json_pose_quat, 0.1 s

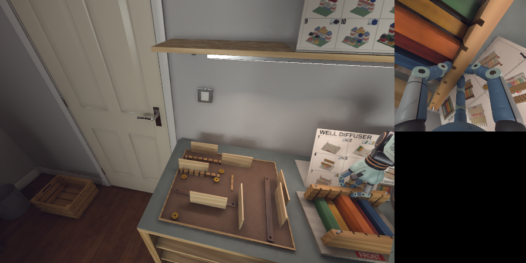R 577 -315 975, -3 3 -100, 100 8 -3, 22, tips 0 -26 147, 13 8 144, -13 9 144. Base. Camera 55 229 1574, 78 18 -60, 22 -98 0
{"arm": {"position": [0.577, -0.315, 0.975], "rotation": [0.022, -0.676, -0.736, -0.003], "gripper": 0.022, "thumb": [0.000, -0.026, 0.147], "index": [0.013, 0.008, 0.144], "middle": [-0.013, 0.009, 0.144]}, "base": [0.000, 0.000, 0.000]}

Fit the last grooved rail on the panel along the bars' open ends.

{"arm": {"position": [0.577, -0.315, 0.966], "gripper": 0.007, "thumb": [0.000, -0.008, 0.139], "index": [0.014, -0.002, 0.141], "middle": [-0.014, -0.002, 0.142]}}
